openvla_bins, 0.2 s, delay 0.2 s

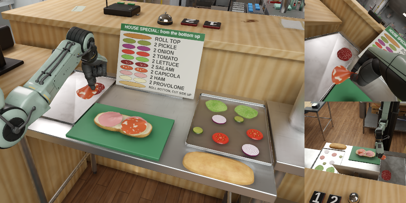R -240 -72 994, -4 83 55, 13 -54 83, 0, tips 19 40 148, 24 59 149, 8 54 76, -13 52 67. Base. Camera 609, 4 -84 -54

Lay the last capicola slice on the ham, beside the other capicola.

149 145 102 128 128 128 1 128 128 128 128 128 128 128 128 128 128 128 128 128 128 128
